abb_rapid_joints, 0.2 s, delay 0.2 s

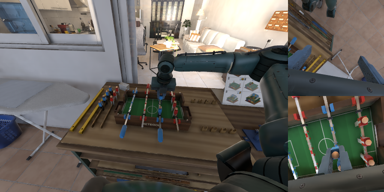R joints 108 55 -111 107 84 -79 -100, 492 -288 131, 22 -12 -97, -48 -88 0, 16. L joints 3 135 40 116 149 -97 46, 266 232 394, 0 0 -100, 0 100 0, 110. Torso joints 401. Base. Head -22 38. Camera 109 -32 482, 73 -30 -61, -37 -93 0
T_ROB_R: MoveAbsJ [108.5,55.4,-110.7,106.5,84.0,-78.9,-100.3], vmax, fine, tool0;
T_ROB_R: g_MoveTo 15.9;
T_ROB_L: MoveAbsJ [2.7,135.3,39.9,115.8,149.1,-97.3,46.3], vmax, fine, tool0;
T_ROB_L: g_MoveTo 110.0;
Set_torso [401.5];
Set_base [0.0,0.0,0.0];
Set_head [-22.0,37.9];

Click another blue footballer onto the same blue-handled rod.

T_ROB_R: MoveAbsJ [107.7,54.8,-112.3,106.3,83.1,-76.9,-99.6], vmax, fine, tool0;
T_ROB_R: g_MoveTo 0.0;
T_ROB_L: MoveAbsJ [2.7,135.3,39.8,116.0,149.0,-97.2,46.4], vmax, fine, tool0;
Set_base [0.1,0.0,0.0];
Set_head [-21.9,37.9];
